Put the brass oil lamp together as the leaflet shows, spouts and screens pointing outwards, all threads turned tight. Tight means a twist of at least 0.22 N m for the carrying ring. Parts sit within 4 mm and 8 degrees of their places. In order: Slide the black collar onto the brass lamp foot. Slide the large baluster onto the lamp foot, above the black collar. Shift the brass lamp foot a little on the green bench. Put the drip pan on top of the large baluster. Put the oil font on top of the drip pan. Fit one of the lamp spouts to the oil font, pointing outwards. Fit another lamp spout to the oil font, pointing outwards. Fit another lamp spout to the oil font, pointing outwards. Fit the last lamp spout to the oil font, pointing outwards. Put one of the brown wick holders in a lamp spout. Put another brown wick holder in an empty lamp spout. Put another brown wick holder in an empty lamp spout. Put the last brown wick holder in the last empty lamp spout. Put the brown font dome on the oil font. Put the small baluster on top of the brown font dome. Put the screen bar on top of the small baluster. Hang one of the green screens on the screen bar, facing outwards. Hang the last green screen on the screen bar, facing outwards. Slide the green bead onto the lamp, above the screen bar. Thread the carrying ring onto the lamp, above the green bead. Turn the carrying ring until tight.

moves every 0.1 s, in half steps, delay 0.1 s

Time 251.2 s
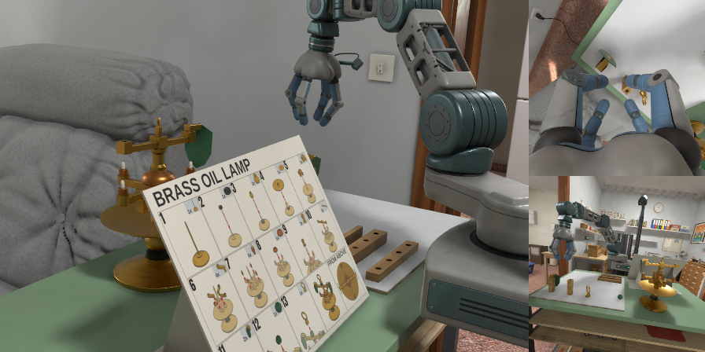C515 R530570653492600506447501415046t500467657i533500658m500533657r467500657e568503585

R501546539503502503500
R498532526
R499516512
hold
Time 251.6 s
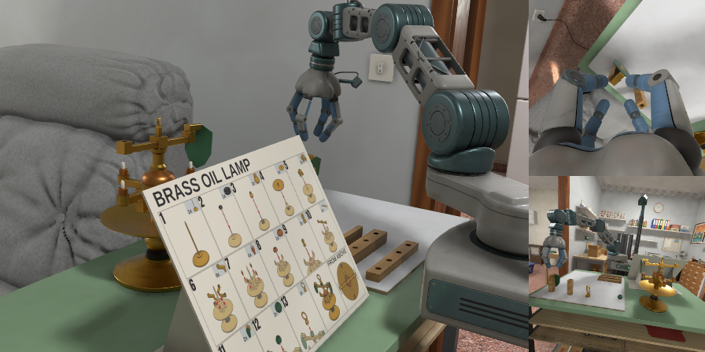C515 R531581662491599507447501415046t500467657i533500658m500533657r467500657e567513593

hold
hold
R498512500t500499500m500501500r499500500
R498528500
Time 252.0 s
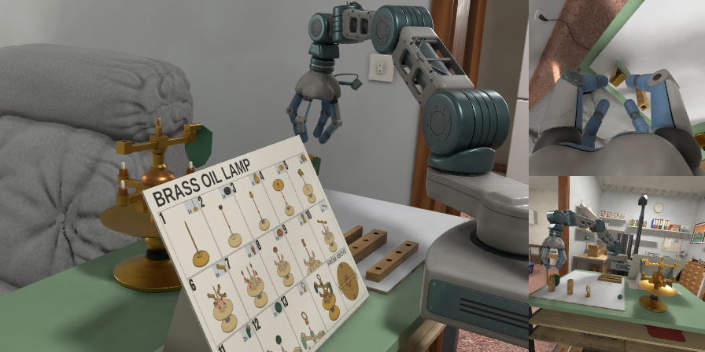C515 R531581663491599507447502415046t500467657i533500658m500533657r467500657e567513593

R500542500
R500550500
R500544500
R498530498
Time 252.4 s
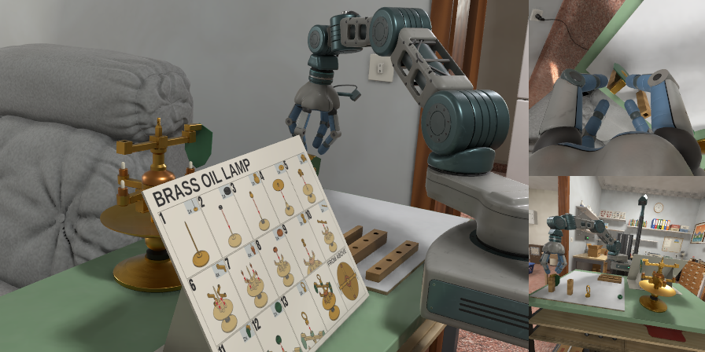C515 R531590663491599507447501416048t500466657i533500658m500534657r467500657e567514593

R500514500
hold
hold
R500498500
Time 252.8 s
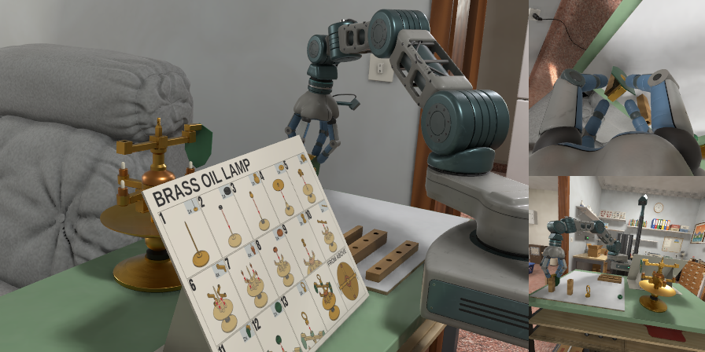C515 R531594663491599507447502415048t500466657i533500658m500534657r466500657e566515594

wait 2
Rt500504500i495500500m500495500r505500500
hold
Rt500504500i495500500r505500500
Rt500504500i495500500m500495500r505500500
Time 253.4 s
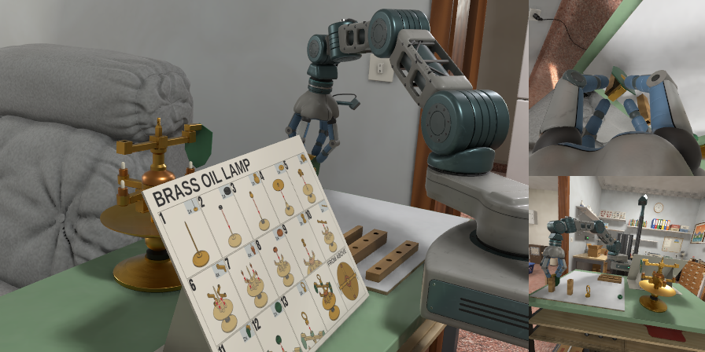C515 R531594663491599507447502415042t500469657i530500658m500530657r470500657e566515594

Rt500504500i495500500m500495500r505500500
Rt500504500i500500499m500495500r505500500
Rt500504500i501500499m500495500r501500500
Rt500504500m500495500r500500499
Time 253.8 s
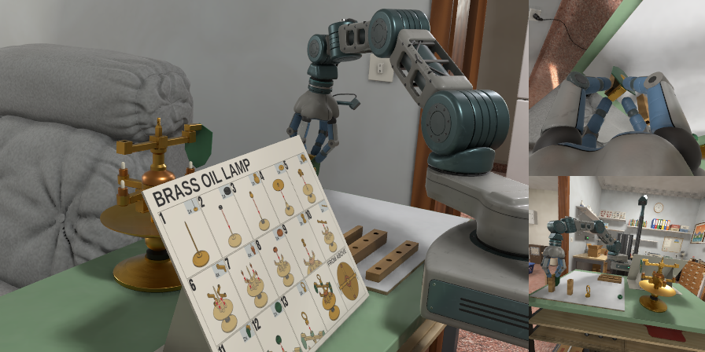C515 R531593663491599507447502416032t500474657i527500658m500525657r474500658e566515594

Rt500504500m500495500
Rt500504500m500495500
Rt500504500m500495500
Rt500504500m500495500
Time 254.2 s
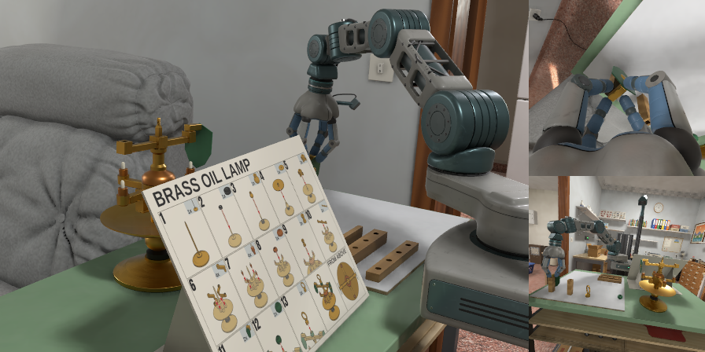C515 R531594663491599507447502415021t500479657i529500657m500519657r474500657e566515594

Rt500504500m500495500
Rt500504500m500495500
Rt500504500m500500499r499500500
Rt500501499i498500499m500497498r502500499
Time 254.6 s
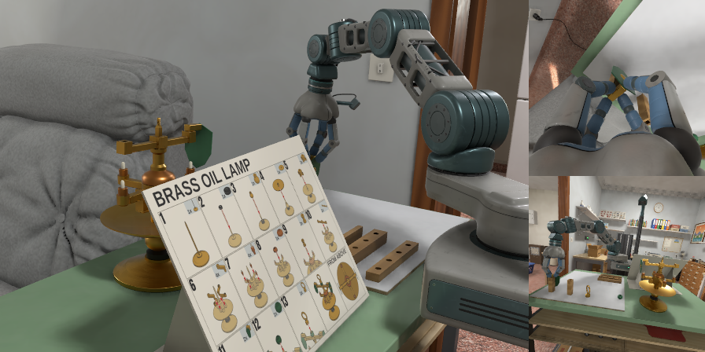C515 R530594663491599507447502415012t500484657i529500657m500515658r474500657e566515594

Rt500504497i492500497m500491495r508500497
Rt500507496i486500495m500484493r513500495
Rt500509495i485500494m500483491r514500494
Re511502507
Rt500508496m500485492e520506511
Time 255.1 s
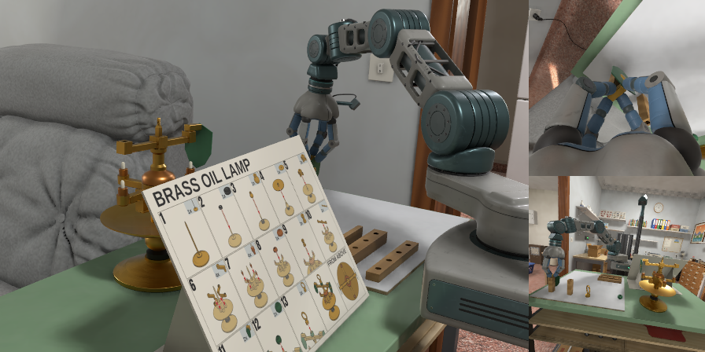C515 R530594663491599507447502415009t500485656i527500657m500513657r475500656e566515594

Re522510511
Re522514511
Re521516509
Re519520508
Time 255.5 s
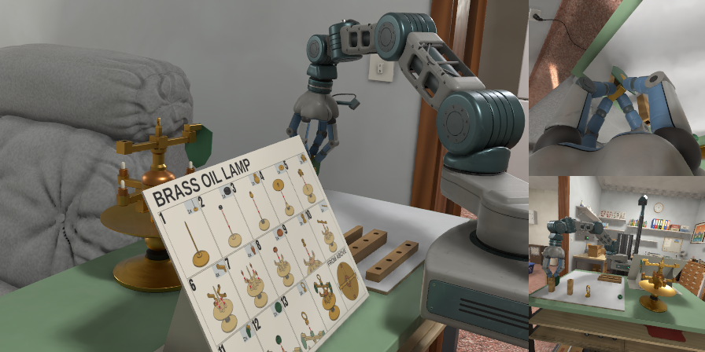C515 R530594663492599507446502416009t500486656i527500657m500513657r476500656e571517596

Re517522508
R500500500498498500500
R500498500497500497500
R498498500497500495500
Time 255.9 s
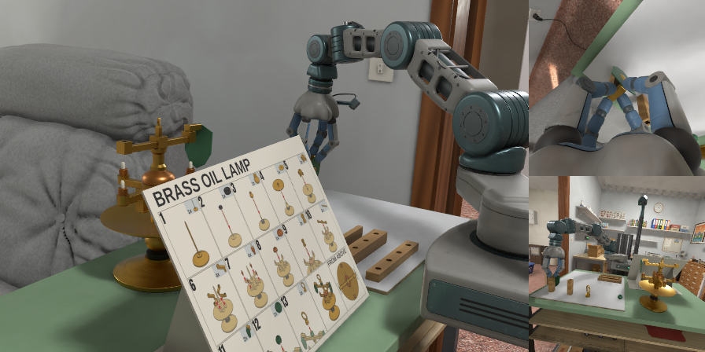C515 R531594663492599507447501415009t500486656i527500657m500513657r476500656e573521597

R500498500495500493500
R500496502495500493500
R500492502496500491500
R500484500497500493500
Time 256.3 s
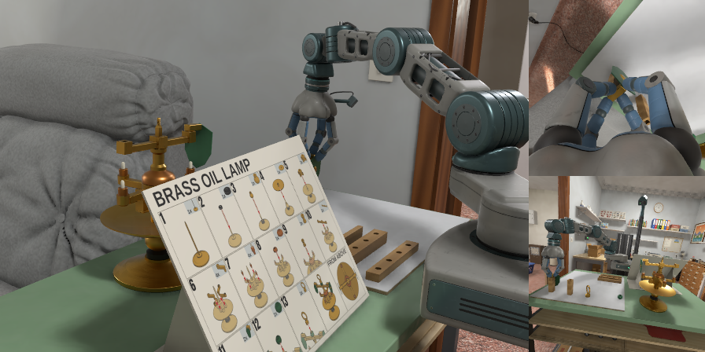C515 R530593663496600504447501415009t500486656i527500657m500513657r476500656e570524598

R500476500
R501466496
R506456493
R499448475
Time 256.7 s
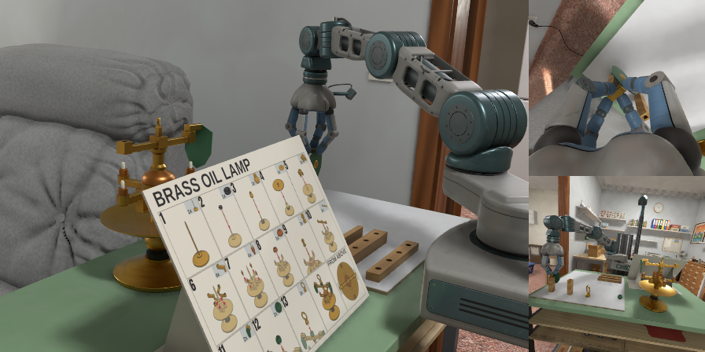C515 R531588663499600503447502415009t500486656i527500657m500513657r476500656e567525598

R488442454
R477442431500502500500
R470448413498506500500
R469458403498512500500e517444442
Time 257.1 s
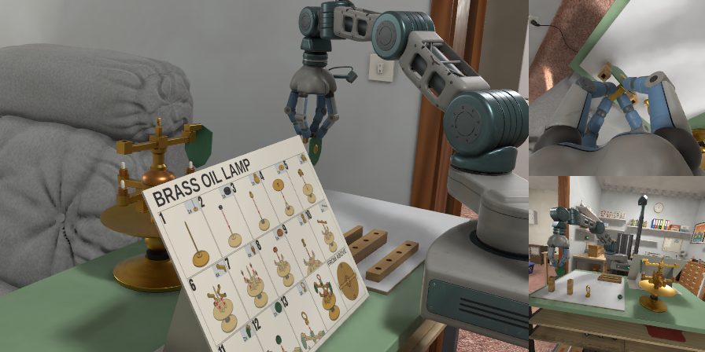C515 R528577654499600503446502416009t500486656i526500657m500513657r476500656e569513591

R468464398498520500500
R468466398496528499500
R465470400496534499500
R467474400496536499500
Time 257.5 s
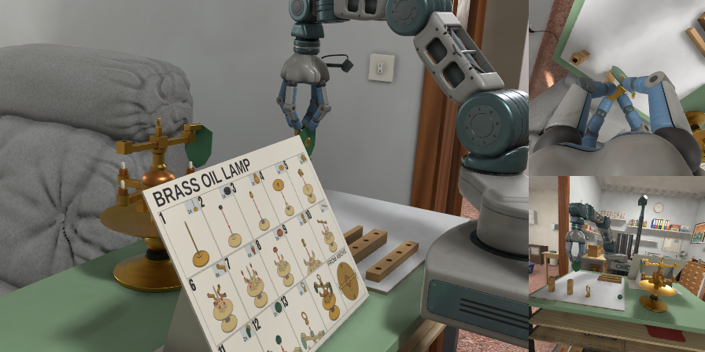C515 R522568632499600503435502424009t500486656i526500657m500513657r476500656e572502578

R469474401496538501500
R469474403496540501500
R469476403496540499500
R469478401496538499500
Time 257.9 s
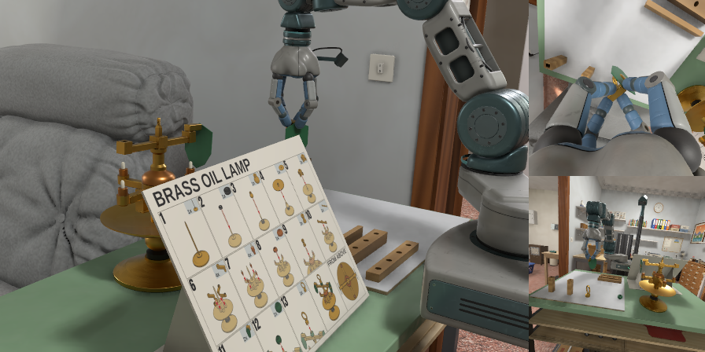C515 R516563611499600501416500445009t500486656i526500657m500513657r476500656e574494567

R469478401496538501500
R469478403496538501500
R467480402496538501500
R467482402496540501500
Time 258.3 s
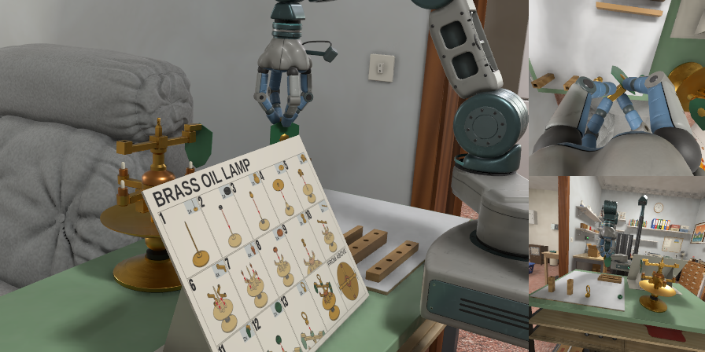C515 R509558590499600500404499471009t500486656i526500657m500513657r476500656e575489558

R469480403496540501500
R469480403496538501500
R467480402498538502500
R467482402498538502500
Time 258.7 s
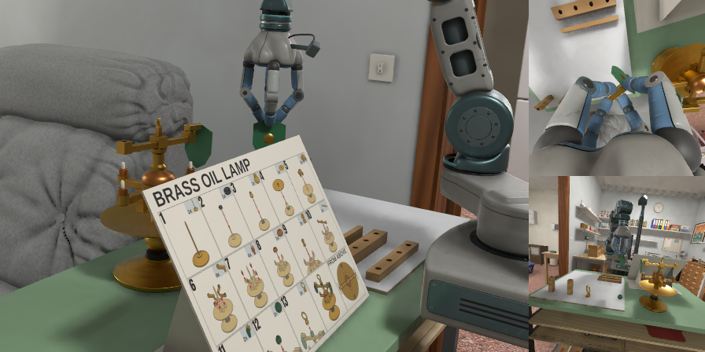C515 R503554568498600498400498500009t500486656i526500657m500513657r476500656e574486550

R466482404497538503500
R464482404497538503500e481500477
R463480403498538502500
R463480403498536502500
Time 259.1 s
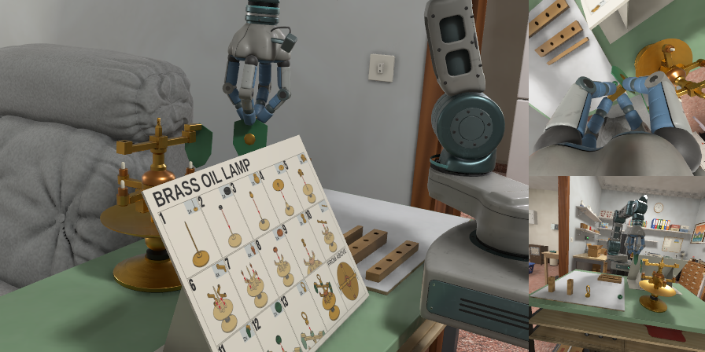C515 R496550547495600498404496529009t500486656i526500657m500513657r476500656e571485544

R457480400498532502500
R455480400498524502500
R450480403498516502500
R443480407500510502500
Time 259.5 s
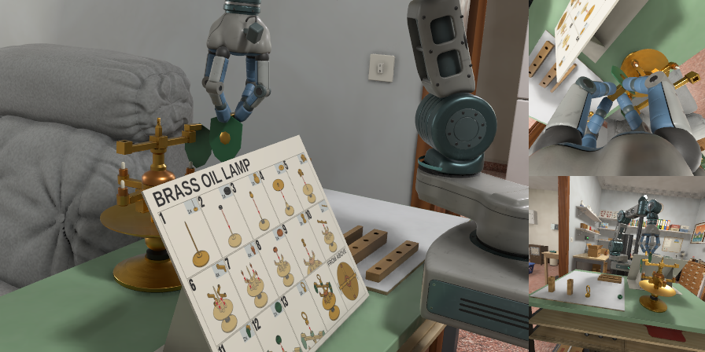C515 R487545526494600498414496551009t500486656i526500657m500513657r476500656e562486536

R436480410
R425480423t500507497i486501494m501484491r513501494
R412482443e408526436
R403488474e402534443
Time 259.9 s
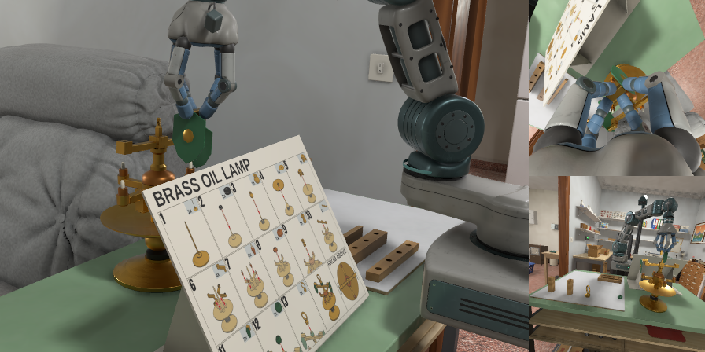C515 R473541507494600499416496554009t500485656i526500657m500513657r476500656e546489525

R400498506
R409512539
R426522553
R449526546
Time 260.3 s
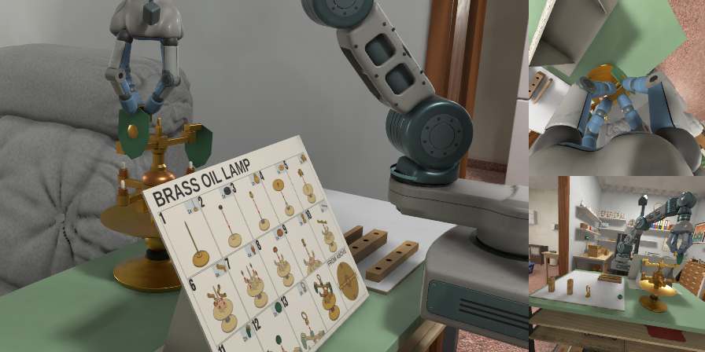C515 R453540506494600498416496554009t500485657i527500657m500513657r476500656e524499515

R468526532
R483518521
hold
hold
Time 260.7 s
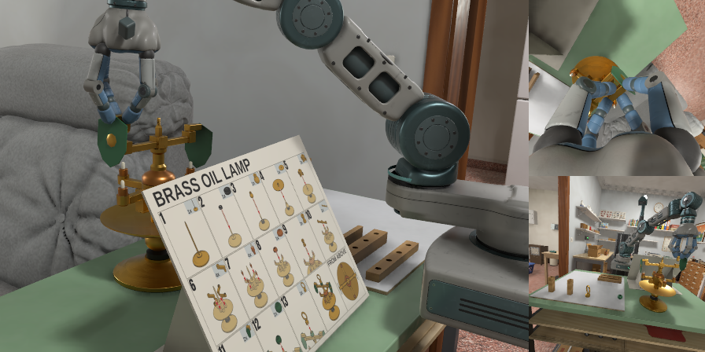C515 R445545513494600498416496554009t500485657i527500657m500513657r476500656e517506516

hold
hold
R500500500e503492495
Re507482485
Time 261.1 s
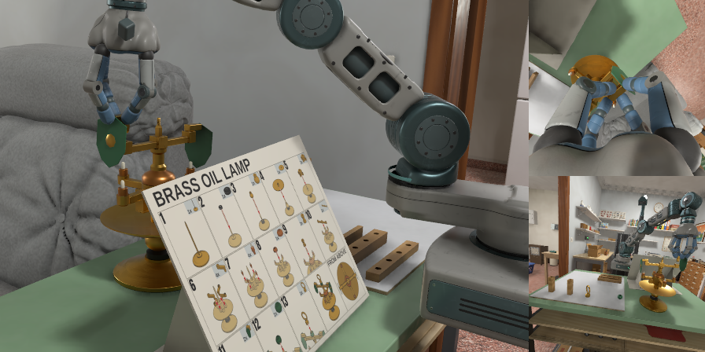C515 R445546513494600498416496554009t500485657i527500657m500513657r476500656e517505516

R502502498e511478480
R504502499e510482484
Re506490491
hold
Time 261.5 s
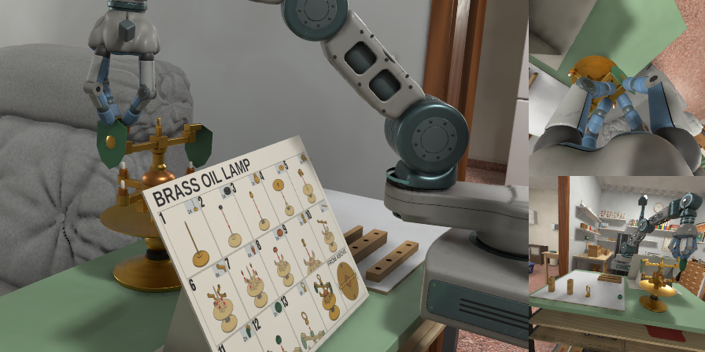C515 R445546513494600498416496554009t500485657i526500657m500513657r476500656e518502513

hold
hold
hold
R500504502500502500500
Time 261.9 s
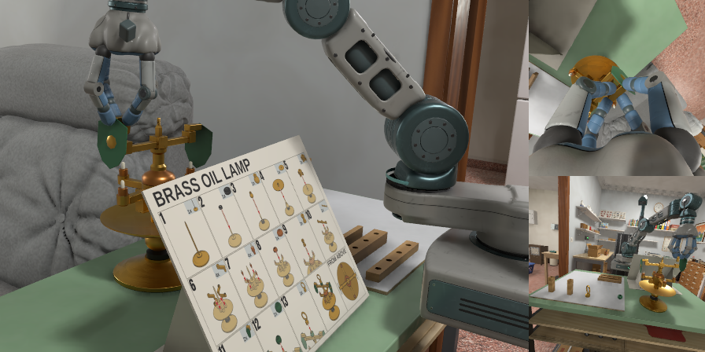C515 R445546513493600498416495554009t500485657i526500657m500513657r476500656e519501513

R500508502
R498510502
R498510500
R498510500
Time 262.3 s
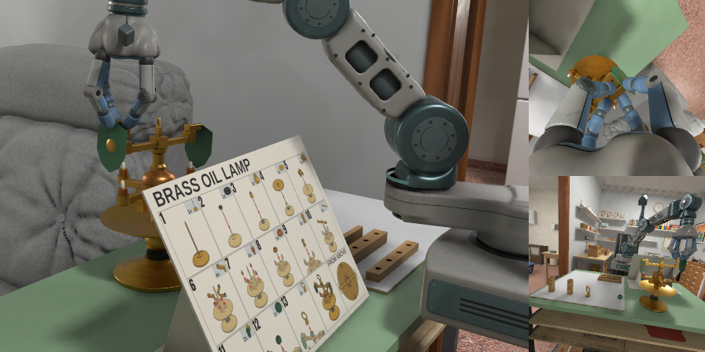C515 R445548513494600498417496555009t500485657i526500657m500513657r476500656e519502513

R500510500
R502510500502500498500
R500510500
R498510498
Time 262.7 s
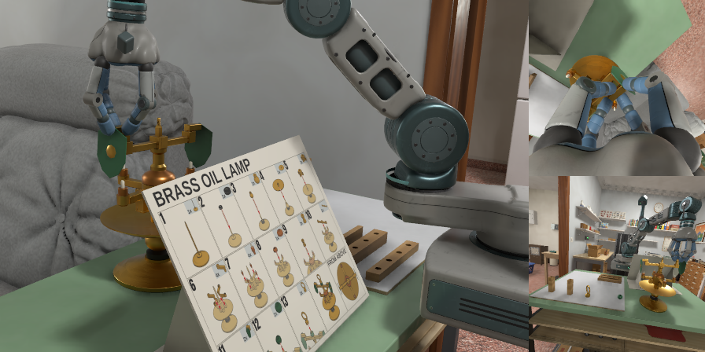C515 R445550513494600499417496555009t500485657i527500657m500513657r476500656e519501513

R500512502
R500510500
R500510498
R500510498
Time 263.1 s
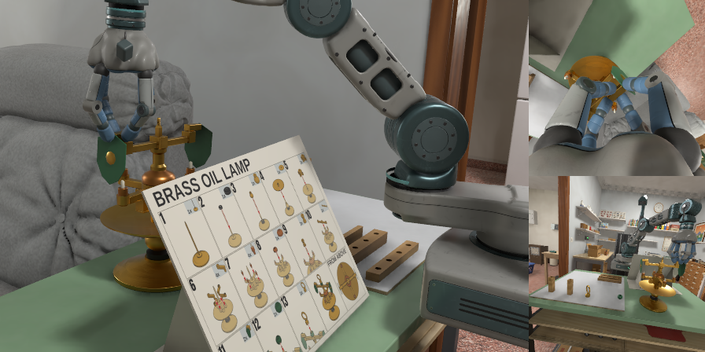C515 R445553513494600500417495555009t500485657i526500657m500513657r476500656e519501513

R502506500i486501494m501484491r513501494
Ri486501494m501484491r513501494e495510503
Ri486501494m501484491r513501494
Ri486501494m501484491r513501494
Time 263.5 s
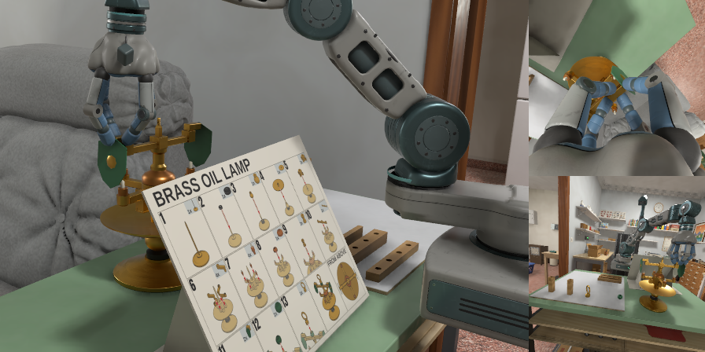C515 R445554513494600499417495555009t500485657i527500657m500513657r476500656e519502514

R500500500t500506497i488501495m501487493r511501495
Rt500502499i495500498m500494497r505500498
Rt500499500i501500500m500501500r499500500
Rt500497500i503500500m500503500r497500500
Rt500495500i504500500m500504500r495500500
Rt500483500i513500500m500519499r487500500
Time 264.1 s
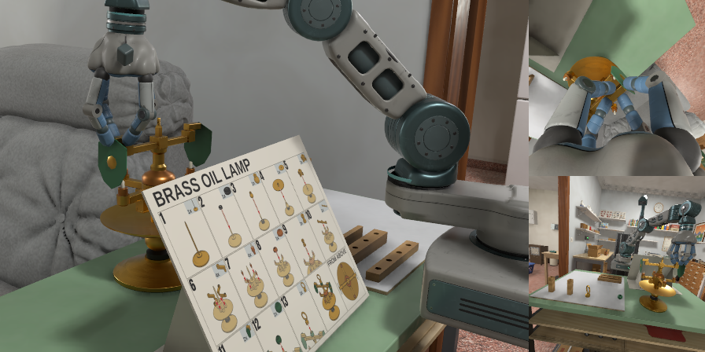C515 R445554513494600499417495555013t500484657i529500657m500515658r474500657e519502514

Rt500486501m500517500r490500501
Ri506500501m500512500r497500501
Rt500497500i498500500r503500500
R500490500t500499500i493500500r504500500
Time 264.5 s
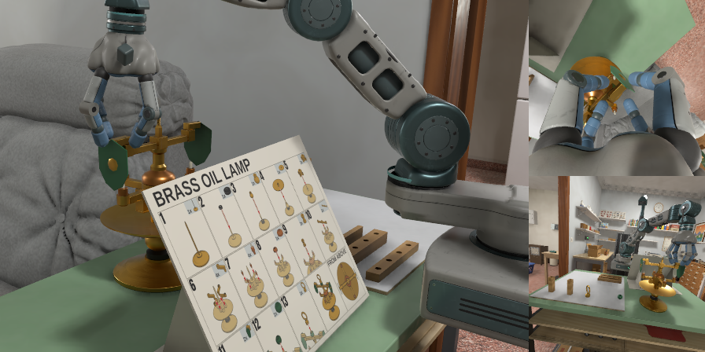C515 R445554513494600499417495555044t500469657i540500657m500532657r464500657e519502514

R500476500r502500500
R511456505
R526442512
R548438531500494500500e535468510
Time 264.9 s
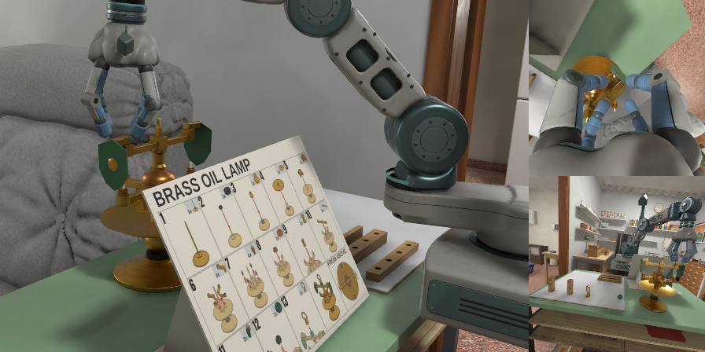C515 R446549513494600499417496555046t500468657i533500657m500533658r467500657e520500513

R567444548498484498500e557460521
R575454558498474498500e564460535
R575464568501466496500e562468543
R569476577501462496500
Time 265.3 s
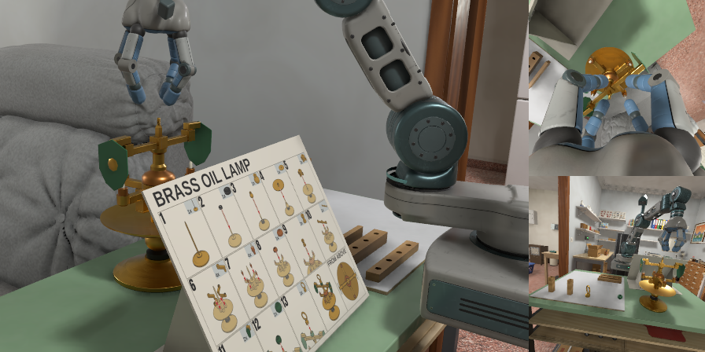C515 R458537522494600498411496545046t500468657i533500657m500533658r467500657e530492517

R564486580501462496500
R559496585501462496500
R553506590503462497500
R543520592503462497500
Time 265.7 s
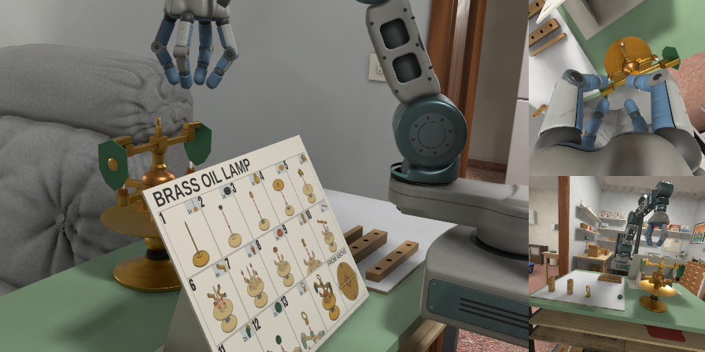C515 R472533540497600498402497518046t500468657i533500657m500533658r467500657e542488527

R536530592503462497500
R529546589503464497500
R524560585503468497500
R516570575500478498500
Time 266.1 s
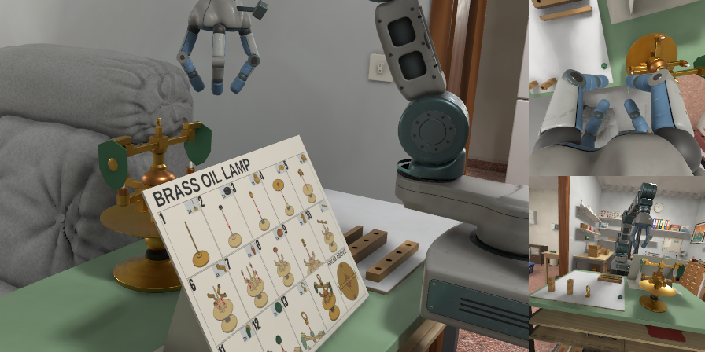C515 R480540559499600500401499490046t500468657i533500657m500533658r467500657e548488537

R510578566500490500500
R504588554
R499596541
R496604528502500500500
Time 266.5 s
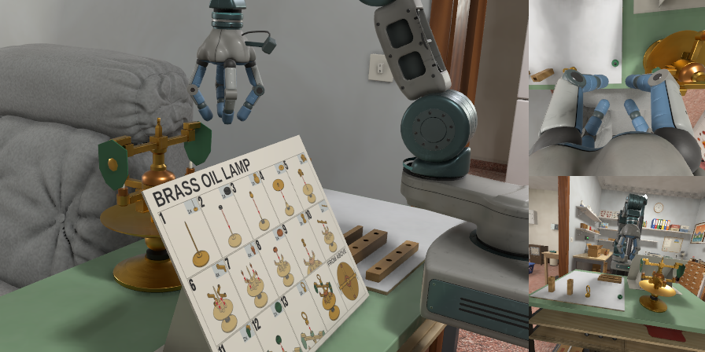C515 R482557574500600499402500479046t500468657i533500657m500533658r467500657e548490545

R496610516
R498610502
R497608493
R497600487
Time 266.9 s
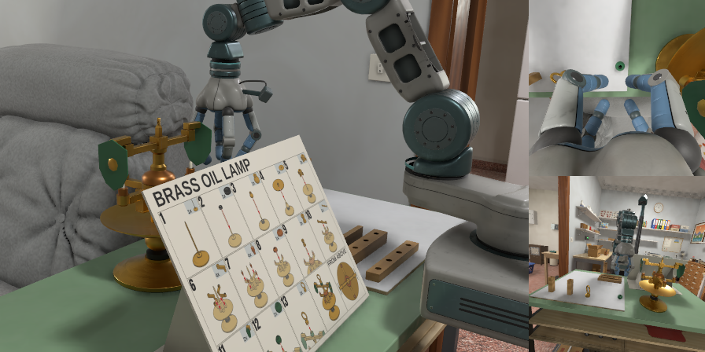C515 R482580578501600500402501479046t500468657i533500657m500533658r467500657e544493549

R499588485
R501568488
R502546492
R503526497
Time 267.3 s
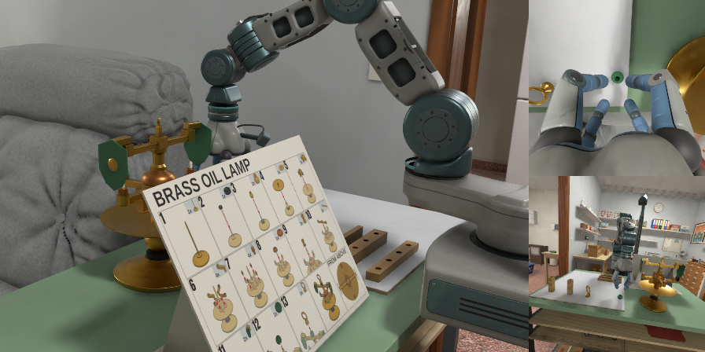C515 R481599575501600500402501479046t500468657i533500657m500533658r467500657e538497550

R500510498
hold
hold
R500502500t500501500m500499500r501500500
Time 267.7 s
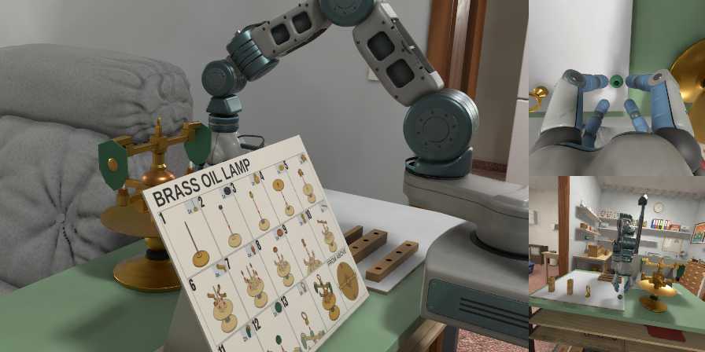C515 R482603575500600500402500479046t500468657i533500657m500533658r467500657e537498551

R500512502t500502499i497500499m500496499r503500499
R500526502t500505498i492500497m500491497r508500497
R500540502t500500501i499500500m500500501r500500501
R502550502t500498501m500503501r498500501
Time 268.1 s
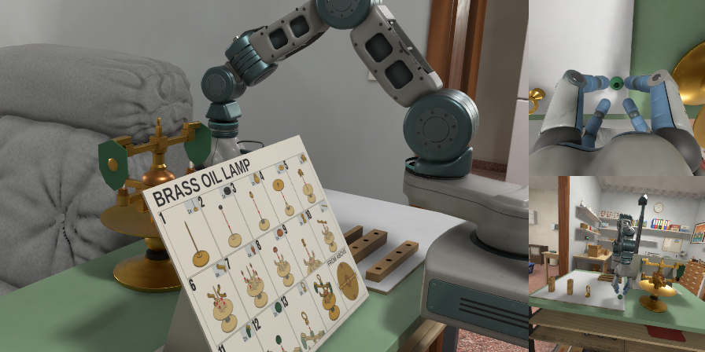C515 R481607575500600500402500479037t500471656i528500656m500527656r472500656e536499551

R500544500
R500530500t500499500i502500501
R500514500
hold
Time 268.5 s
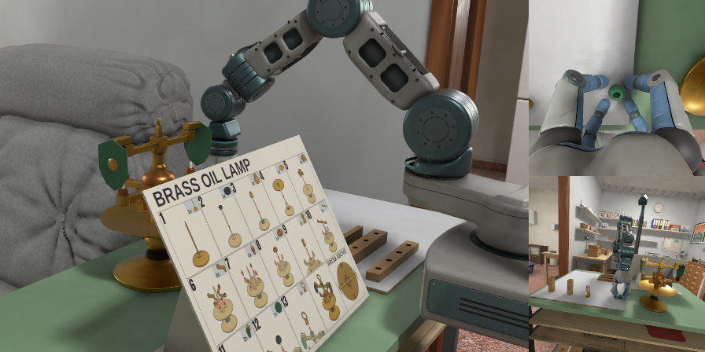C515 R482615575500600500402500479044t500468657i531500657m500532658r469500657e532503553

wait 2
Rt500505500i495500500m500495500r504500500
hold
Rt500505500i495500500m500495500r504500500
Rt500505500i495500500m500495500r504500500
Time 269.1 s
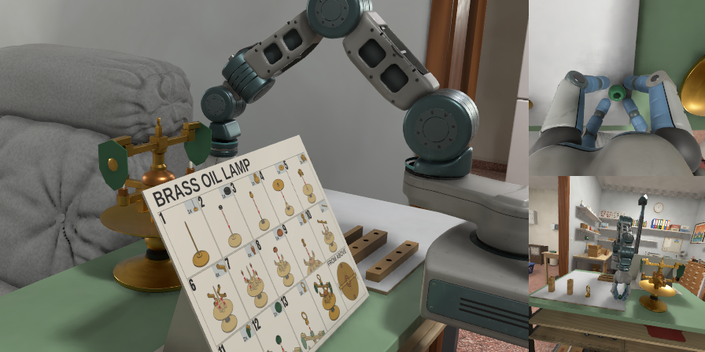C515 R482615575500600500402500479037t500472657i528500657m500529658r471500657e532503553

Rt500505500i495500500m500495500r504500500
Rt500505500i495500500m500495500r504500500
Rt500500499i500500499m500499500r504500500
Rt500502499i498500499m500497499r501500500
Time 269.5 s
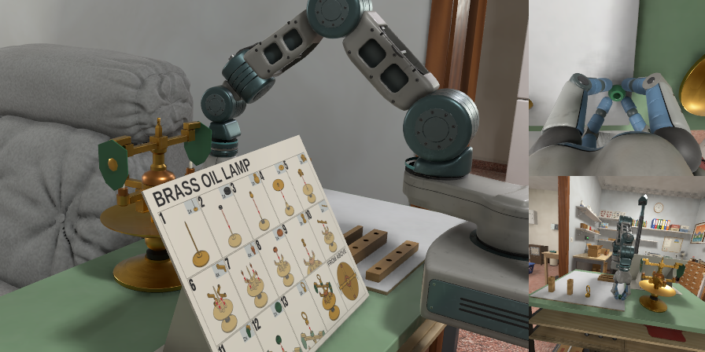C515 R482615575500600500402500479029t500476658i524500658m500524658r475500657e532503553

Rt500506498i492500497m500491497r506500498
Rt500509497i487500495m500487494r510500495
R500494500
R500482500
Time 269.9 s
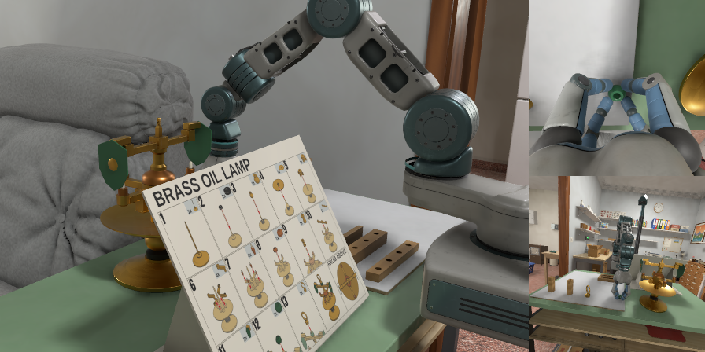C515 R482615575500600500402500479027t500477658i523500657m500524658r476500657e532503553

R502464500
R502444502
R502422509
R503406513
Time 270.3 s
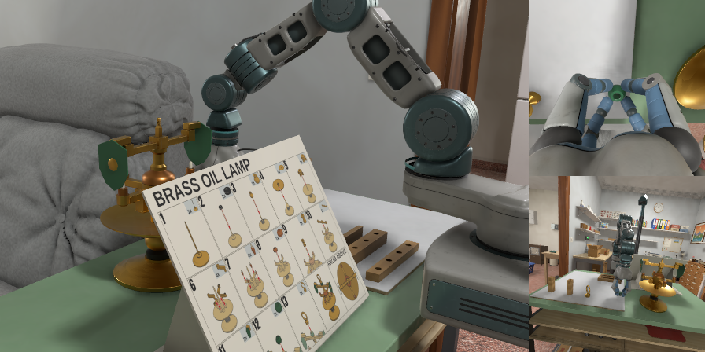C515 R482608575500600500402500479027t500477658i523500657m500523658r477500657e535500552

R505396513498498500500t500509496i487500495m500486494r512500495
R504392511t500510496i485500494m500484493r513500494
R503392507500496500500t500510495i485500493m500484492r514500493
R502392500500494500500
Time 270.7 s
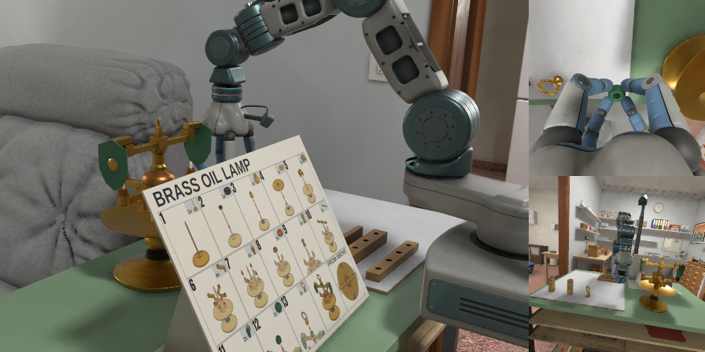C515 R483586578500600500402500478026t500478657i523500657m500523658r477500657e543494550

R500392490500492498500r514500494
R496394481500492498500
R490398465500494498500
R485406449498494500500
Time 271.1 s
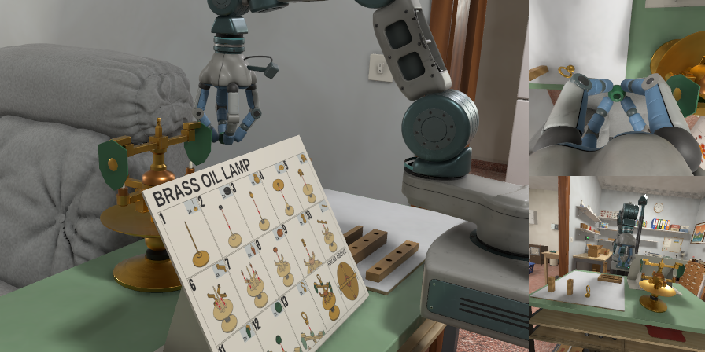C515 R483563576499600500404500473026t500478657i522500657m500523657r477500657e548490546

R476418435
R470430423500498498500
R460446413
R453460407
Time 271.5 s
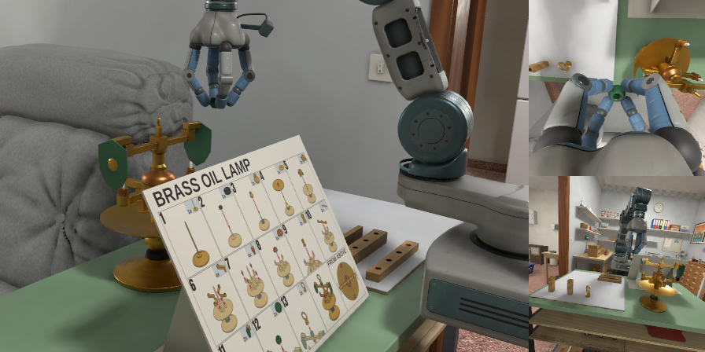C515 R477543561500600500404500471026t500478657i522500657m500523657r477500657e544489537

R447474408
R441486409
R441500417
R443512434t500508497i488500494m500486494r512500495
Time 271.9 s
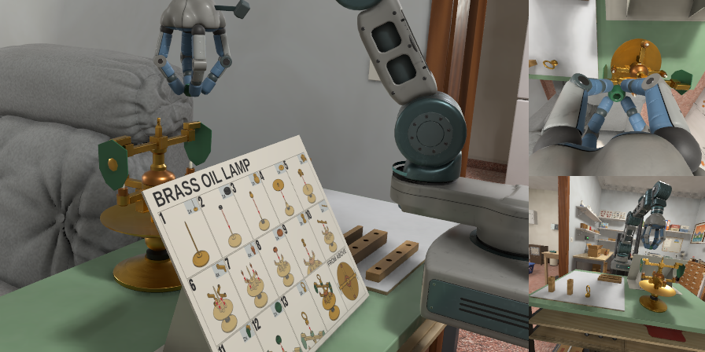C515 R468538544500600500404500471026t500478657i522500657m500523657r477500657e536492530

R453516454t500509497i486500494m500484493r513500494
R465516474t500508497i488500494m500485493r512500494
R480512487t500506498i490500496m500488495r510500496
R493506496
